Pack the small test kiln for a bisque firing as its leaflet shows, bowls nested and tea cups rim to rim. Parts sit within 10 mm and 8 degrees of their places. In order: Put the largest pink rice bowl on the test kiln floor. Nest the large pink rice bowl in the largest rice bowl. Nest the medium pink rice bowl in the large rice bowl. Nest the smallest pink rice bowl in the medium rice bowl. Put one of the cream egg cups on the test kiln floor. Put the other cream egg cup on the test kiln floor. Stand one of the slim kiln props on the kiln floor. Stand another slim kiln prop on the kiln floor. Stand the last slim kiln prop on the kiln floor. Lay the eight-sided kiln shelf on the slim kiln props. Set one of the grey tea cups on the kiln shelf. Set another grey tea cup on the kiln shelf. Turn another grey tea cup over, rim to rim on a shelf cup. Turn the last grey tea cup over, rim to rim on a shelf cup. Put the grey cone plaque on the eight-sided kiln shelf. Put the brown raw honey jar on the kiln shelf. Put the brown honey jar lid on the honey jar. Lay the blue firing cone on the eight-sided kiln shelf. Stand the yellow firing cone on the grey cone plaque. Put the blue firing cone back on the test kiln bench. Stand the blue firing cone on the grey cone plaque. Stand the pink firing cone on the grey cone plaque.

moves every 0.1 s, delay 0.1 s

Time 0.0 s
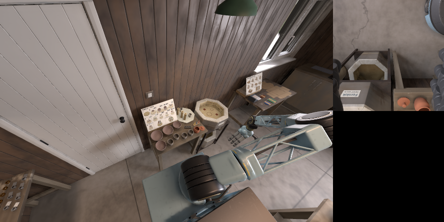C547 R679743385499600500408499460153t500408676i530590678m500590678r470590678e652589311 E477547

hold
B500500502
B500500506
B499500512
B499500518
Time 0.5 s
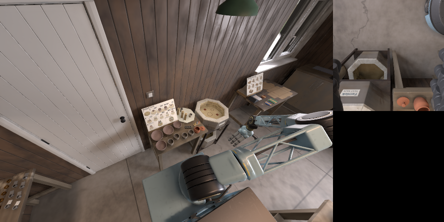C547 R679743385499600500408499460153t500408676i530590678m500590678r470590678e651589311 E477547

B498500524
R499500501 B498500530
B498500536
B498500542
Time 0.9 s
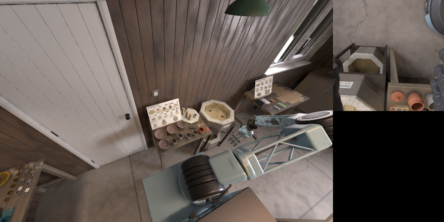C547 R679743385499600500408499460153t500408676i530590678m500590678r470590678e652589310 E477547

B497500547
R499499500 B497500552
B497500557
B497500562
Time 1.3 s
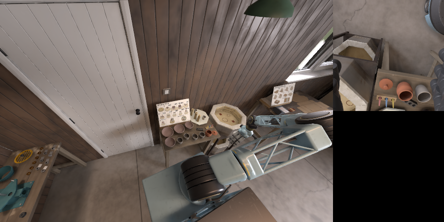C547 R678743385499600500408499460153t500408676i530590678m500590678r470590678e652589309 E477547

R499500501 B496500566
B496500570
B495500573
B495500576
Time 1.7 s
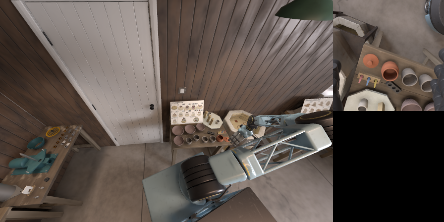C547 R678743385499600500408499460153t500408676i530590678m500590678r470590678e652589309 E477547

B495500579
R499500500 B496500582
B495500584
B495500585
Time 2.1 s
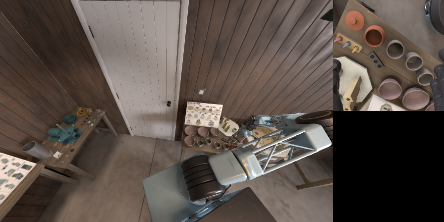C547 R678743385499600500408499460153t500408676i530590678m500590678r470590678e653589308 E477547

B495500586
B495500586
B495500587
B495500587
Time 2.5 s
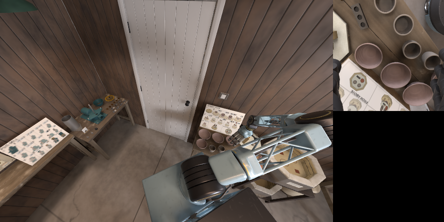C547 R678743385499600499408499460153t500408676i530590678m500590678r470590678e651589311 E477547

B495500586
B494500584
B495500583
B495500581
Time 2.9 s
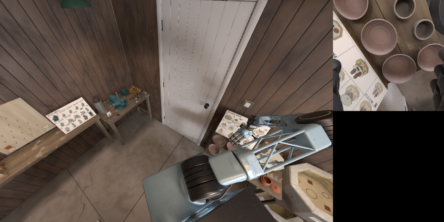C547 R678743385499600499408499460153t500408676i530590678m500590678r470590678e653589308 E477547

B495500578
B495500575
B496500573
B496500569
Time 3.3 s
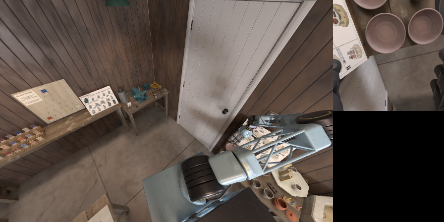C547 R678743385499600499408499460153t500408676i530590678m500590678r470590678e652589309 E477547

B496500564
B496500559
R501499499 B497500555
B497500550
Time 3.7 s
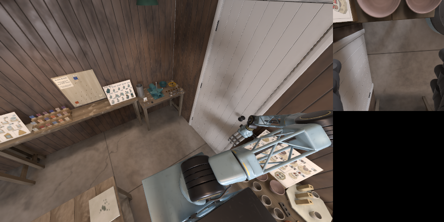C547 R678743385499600499408499460153t500408676i530590678m500590678r470590678e652589310 E477547

R500500500 B497500545
R500500499 B497500539
B498500533
B498500527
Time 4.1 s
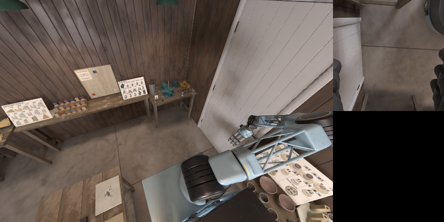C547 R678743385499600499408499460153t500408676i530590678m500590678r470590678e652589310 E477547

R500500500 B499500521
B499500516
R501500498 B499500509
hold
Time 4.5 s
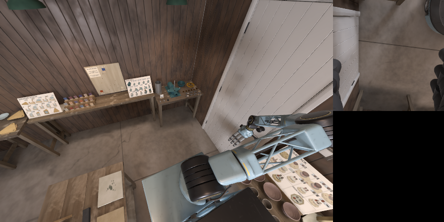C547 R679743385499600499408499460153t500408676i530590678m500590678r470590678e652589311 E477547

B494500500
B486500499
B476500498
B467500498
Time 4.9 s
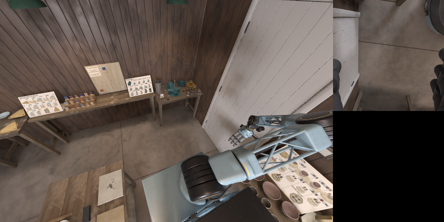C547 R679743384500600499408499460153t500408676i530590678m500590678r470590678e652589310 E477547

B458500499
B450500499
B443500497
B438500496
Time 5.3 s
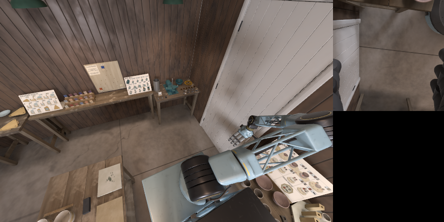C547 R679743384499600499408499460153t500408676i530590678m500590678r470590678e651589313 E477547

B433500495
B429500495
B426500494
B425500494
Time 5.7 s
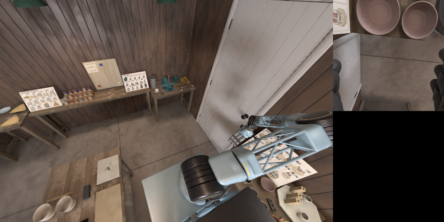C547 R679743384499600499408499460153t500408676i530590678m500590678r470590678e650589314 E477547

B426501493
B427501494
B430500495
B433500497
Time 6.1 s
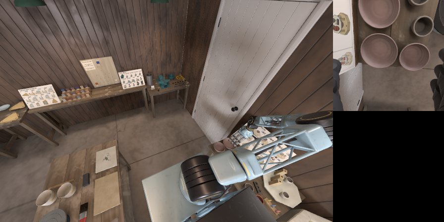C547 R679743384499600500408499460153t500408676i530590678m500590678r470590678e650589314 E477547

B438500495
B444500495
B452500496
B459500496
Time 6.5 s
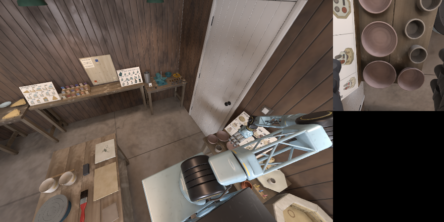C547 R679743385499600500408499460153t500408676i530590678m500590678r470590678e650589314 E477547

B468500497
B477500498
B487500499
B495500498
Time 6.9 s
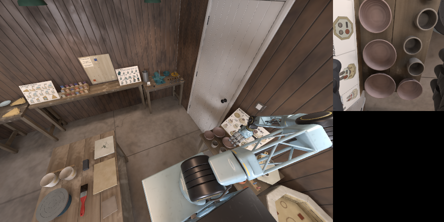C547 R679743385499600500408499460153t500408676i530590678m500590678r470590678e651589312 E476547

B499500493
B500500483
B500500472
R502499498 B500500462
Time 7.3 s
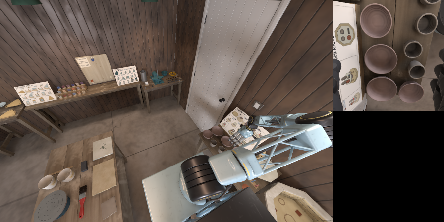C547 R679743384500600499408499460153t500408676i530590678m500590678r470590678e651589312 E477547

B499500454
R500500499 B499500446
R500500498 B499500439
B498500432
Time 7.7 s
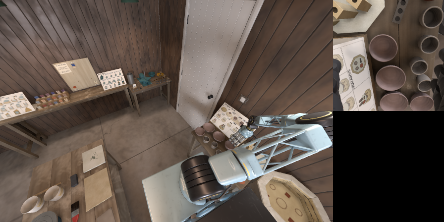C547 R679743384499600499408499460153t500408676i530590678m500590678r470590678e650589313 E477547

B498500427
R500500499 B498500423
B499500420
B498500419
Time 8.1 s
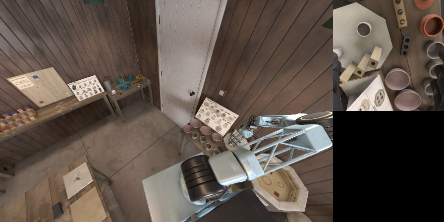C547 R679743384499600499408499460153t500408676i530590678m500590678r470590678e650589314 E477547

B498500419
B498500420
B499500423
B499500427
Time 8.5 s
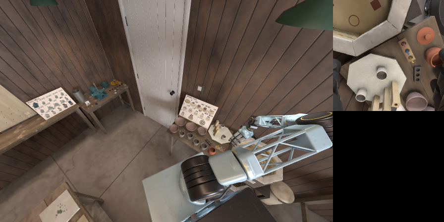C547 R679743384499600500408499460153t500408676i530590678m500590678r470590678e650589314 E477547

B498500432
B498500438
B499500445
R499499501 B499500454
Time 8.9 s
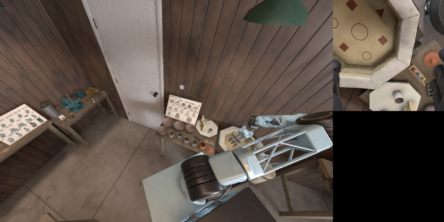C547 R679743384499600500408499460153t500408676i530590678m500590678r470590678e651589313 E477547

B499500463
B499500473
R499500500 B500500482
R498500502
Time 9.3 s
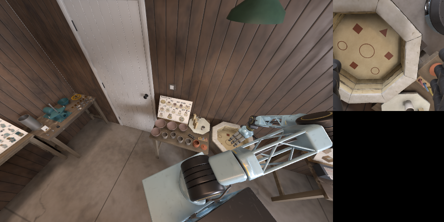C547 R679743384499600500408499460153t500408676i530590678m500590678r470590678e651589311 E477547

hold
hold
hold
E498500
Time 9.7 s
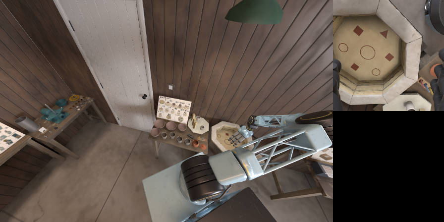C547 R679743385499600500408499460153t500408676i530590678m500590678r470590678e652589311 E477547

E481499
E451498
E419497
E401497
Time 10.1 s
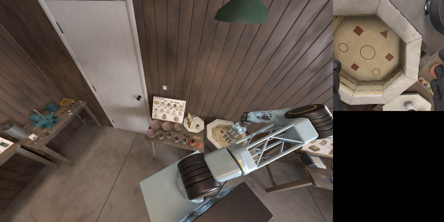C547 R663743401499600500413499451153t500408676i530590678m500590678r470590678e643589325 E471547

E404497
E429498
hold
hold
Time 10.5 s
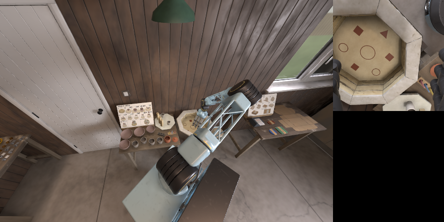C546 R590743447500600499436499423153t500408676i530590678m500590678r470590678e599589369 E450546

hold
hold
hold
hold
R486499501
